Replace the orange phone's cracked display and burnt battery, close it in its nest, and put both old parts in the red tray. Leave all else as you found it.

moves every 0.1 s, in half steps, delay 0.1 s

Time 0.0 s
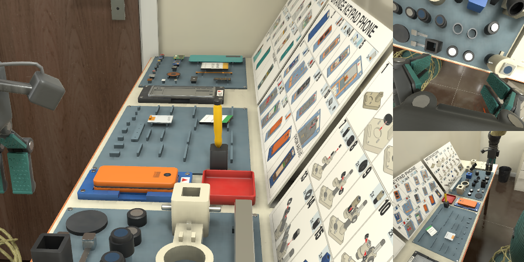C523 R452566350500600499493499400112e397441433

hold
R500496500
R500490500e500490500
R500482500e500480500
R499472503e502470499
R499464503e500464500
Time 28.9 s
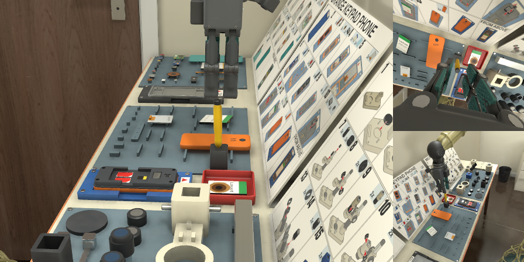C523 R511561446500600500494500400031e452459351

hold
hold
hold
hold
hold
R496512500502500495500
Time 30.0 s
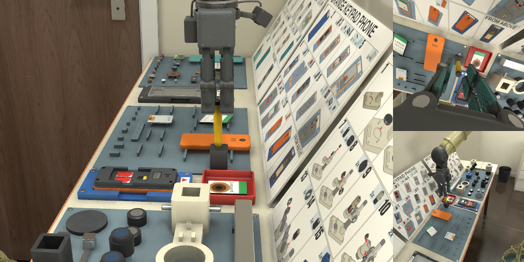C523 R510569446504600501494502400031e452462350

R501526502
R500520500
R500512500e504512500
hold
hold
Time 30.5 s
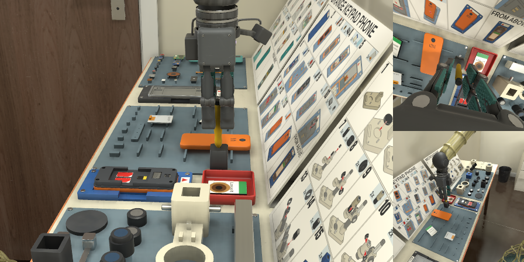C523 R511574446504600502494502400031e454466350

hold
hold
R501500502500500500469
hold
hold
hold
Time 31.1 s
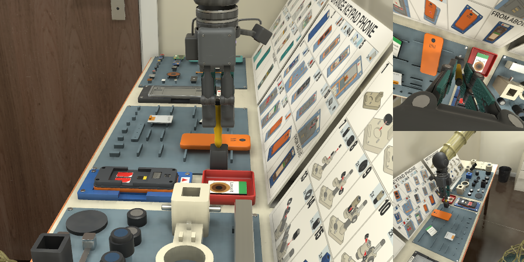C523 R511574446504600502494503400008e454466350

hold
hold
R503490503497500503500
R507478506494500507500
R504466505496500506500
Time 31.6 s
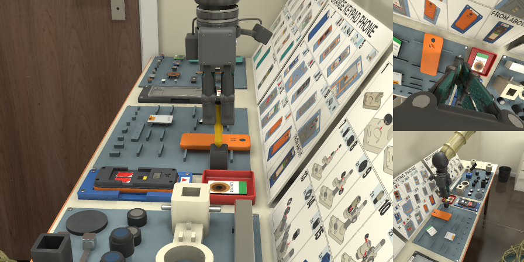C523 R511574446503600502494502400007e454466351

R501458502
R499458498e490486493
R497464499500506500500
R489480494498542501500
R479494488498578501500e484472494
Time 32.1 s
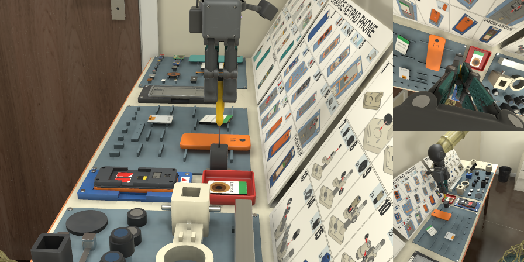C523 R511564446501600500492500400007e452461351

R462504480500592500500e479480483
R453508469500594500500e473478475
R446512465498594501500e471476476
R446516468499594503500e473476479
R454518473499594503500e477478484
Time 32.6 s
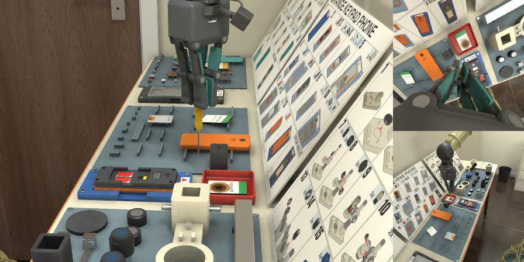C523 R501565440501600500421501439007e446454347

R466514478498596501500e484478494
R478512486498580501500e489482501
R489506496498540501500e496492502
R496500502500510500500e500500500
hold
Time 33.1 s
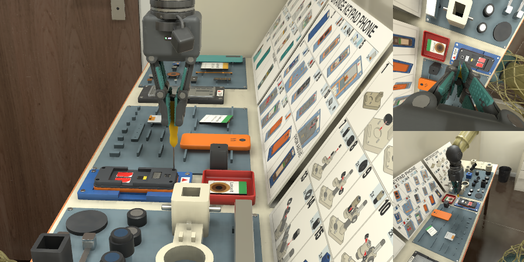C523 R493569434500600500400500506007e442449345

hold
R500500500
hold
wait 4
R500500504
R499502507
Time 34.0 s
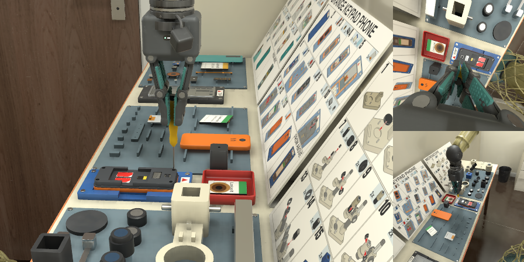C523 R493569435500600500400500507007e442449345

hold
R500504504
R501506502
R500508500
R498508501
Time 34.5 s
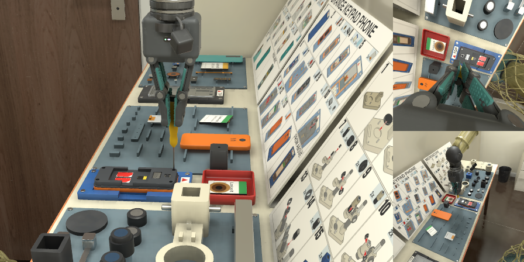C523 R493570436500600500400500507007e443449346

R498508501
hold
hold
hold
hold
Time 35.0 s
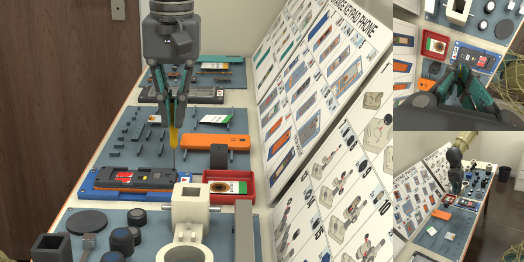C523 R493570436500600500400500507006e443449346

hold
hold
hold
hold
hold
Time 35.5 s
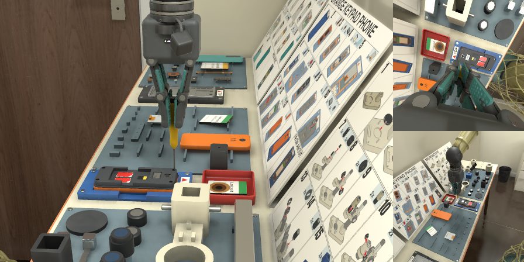C523 R493570436500600500400500507006e443449346

hold
hold
hold
hold
R498506501500456500500e504518494
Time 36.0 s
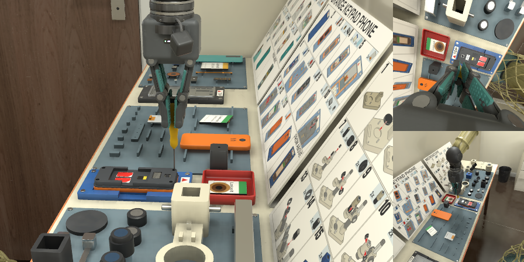C523 R493570436501600500400500507006e443449346

R498506501500412500500
R498506501501398502500e502528486
R500506500501398502500
R499506498501398502500e501526484
R497506499501398502500e501528482
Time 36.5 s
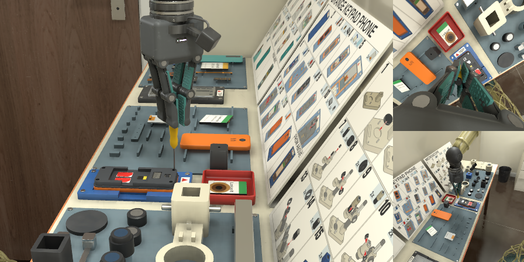C523 R493570436501600500420500440006e443454344

R497506499500398500500
R497506499500398500500e501522488
R500506500501400502500
R500506500501400502500e502522490
R499506498500398500500
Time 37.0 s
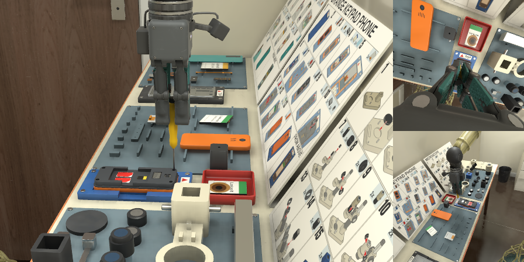C523 R493570436501600500503500400006e443459340

R497506499502398499500e499520489
R499506498500400500500e502524490
R500506500500414500500
R500506500500454500500
R500506500500486500500
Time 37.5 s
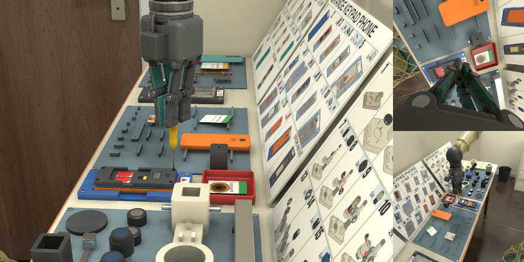C523 R493570436500600501581500441006e443464337

hold
hold
hold
hold
hold
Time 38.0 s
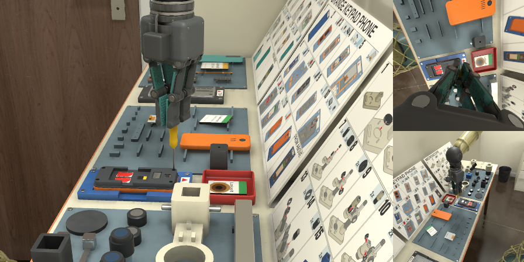C523 R493570436500600501584500446006e443464337

hold
hold
hold
hold
hold
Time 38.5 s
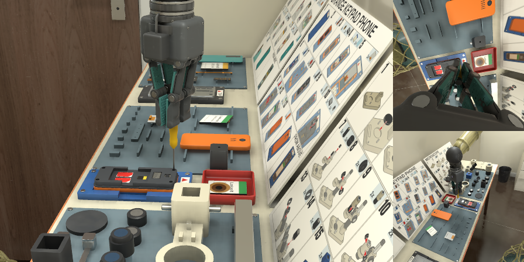C523 R493570436500600501584500446006e443464337

hold
hold
hold
hold
R500506500500458500500e501512497
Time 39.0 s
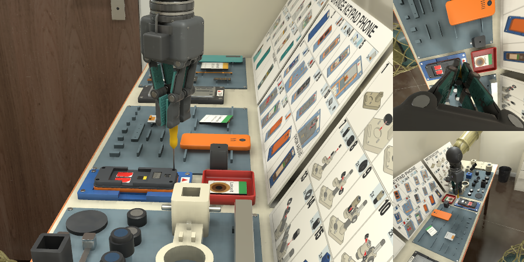C523 R493570436500600501584500446006e443464337

R501506502500416500500
R501506502502400499500e502518495
R501506502502398499500
R500506500502398499500e501520493
R500506500502400499500
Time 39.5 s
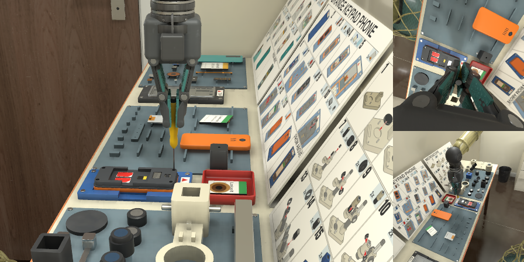C523 R493570436500600500599500513006e443466337

R498506501502400499500e498516492
R498506501502398499500
R500506500503398501500e499514494
R500506500503398501500e502520495
R498506501502398499500
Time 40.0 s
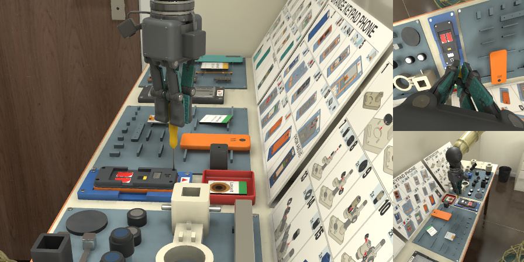C523 R493570436500600500547500588006e443470335

R498506501502400499500e500514496
R500506500502400499500
R500506500503398501500e500516496
R500506500503398501500
R500506500502404499500e500514496
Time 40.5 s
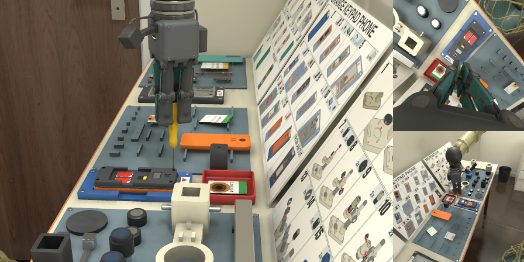C523 R493570436500600500455500589006e443473334

R500506500502438499500
R500506500500476500500
R500506500500494500500
hold
hold
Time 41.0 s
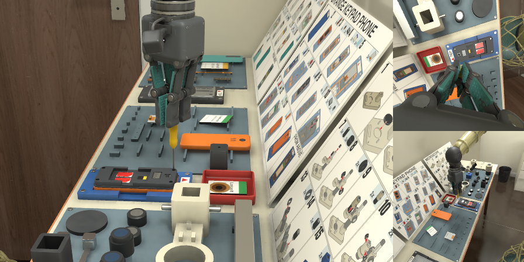C523 R493570436500600500419500559006e443474333

hold
hold
hold
hold
hold
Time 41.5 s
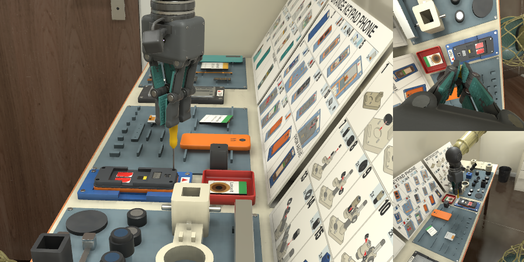C523 R493570436500600500419500559006e443474333

hold
R500500500
R500494500500508500500
R498494501500542500500e498496501
R498496501498580501500
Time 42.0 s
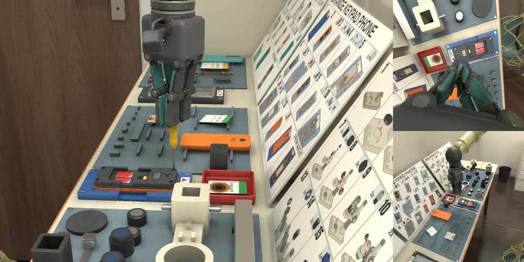C523 R493569436500600500421500561006e443473333

R501500502498596501500e502492504
R501498502497600499500
R500500500497600499500e499490503
R498498501498600501500e498492501
R499500503500600500500e501496502
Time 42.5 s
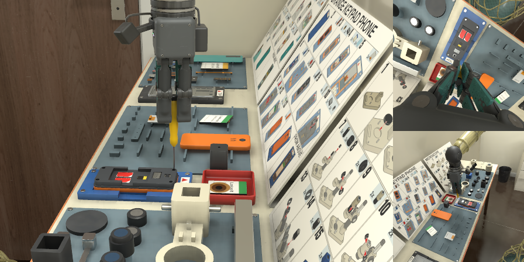C523 R493569436500600500495500600006e443471334

R501500502497600499500
R500500500498600501500e501488506
R501498502498600501500
R500500500498600501500e500490504
R500500500497598499500
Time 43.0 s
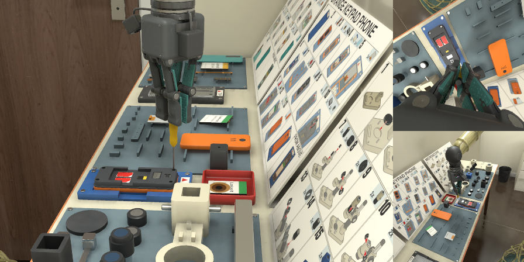C523 R493569436500600500579500562006e443467336

R500500500497598499500e500488504
R499498503498600501500
R500498500500600500500e498486505
R500498500500600500500e498486505
R500500500498600501500e501488506
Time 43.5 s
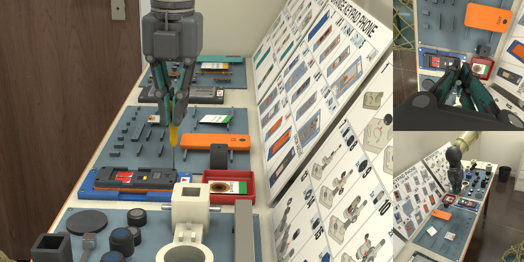C523 R493569436500600500596500472006e443464337

R500500500498600501500e502486508
R501500502498600501500e502486508
R499498503498600501500
R498500501498600501500e501482511
R500498500497600499500e500484509
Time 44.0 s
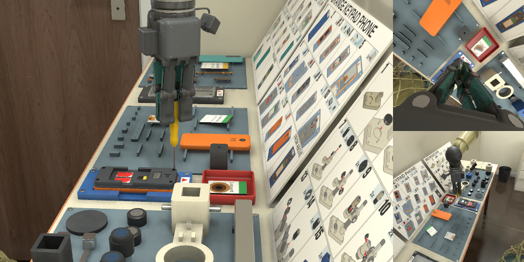C523 R493569436500600500532500405006e443459340

R499498498497600499500
R500500500498600501500e501482511
R499500503498600501500
R498500501498602501500e500478513
R500498500500602500500e499480512
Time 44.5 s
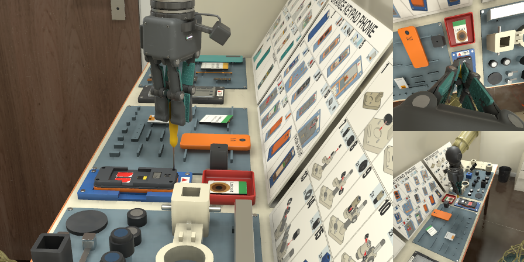C523 R493569436500600499441499419006e443454343

R500498500500604500500e498476514
R499498503497604499500e499474518
R499500503498588501500
R500500500500548500500
R500502500
